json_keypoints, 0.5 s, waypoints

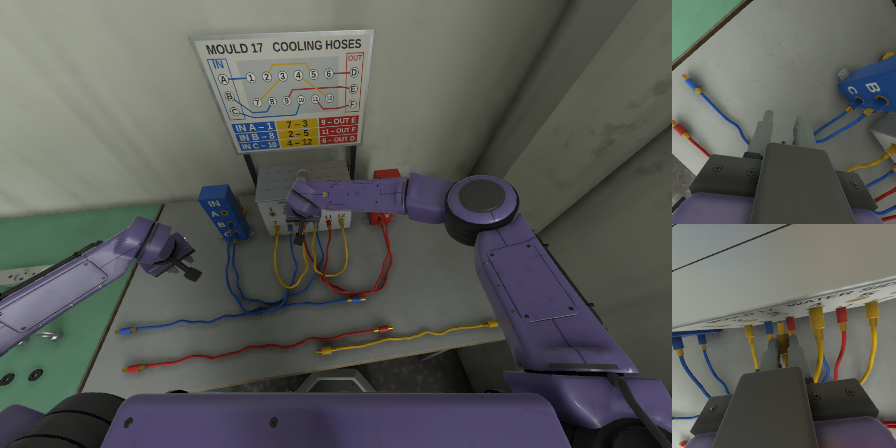R 573 111 982, 38 21 -90, 15 -97 -17, 15. L 415 418 997, 26 29 -92, 74 -67 0, 31. Base. Head 0 52. Camera 125 0 1538, 62 0 -79, 0 -100 0
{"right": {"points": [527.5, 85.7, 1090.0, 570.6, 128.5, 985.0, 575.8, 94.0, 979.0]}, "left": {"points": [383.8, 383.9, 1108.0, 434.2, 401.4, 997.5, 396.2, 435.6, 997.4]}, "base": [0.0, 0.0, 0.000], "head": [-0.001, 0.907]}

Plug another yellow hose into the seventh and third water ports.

{"right": {"points": [545.8, 86.6, 1090.3, 589.8, 122.3, 984.0, 592.8, 102.3, 980.6]}, "left": {"points": [383.9, 383.9, 1108.0, 434.3, 401.4, 997.5, 396.3, 435.6, 997.4]}, "base": [0.3, 0.0, 0.000], "head": [0.002, 0.905]}
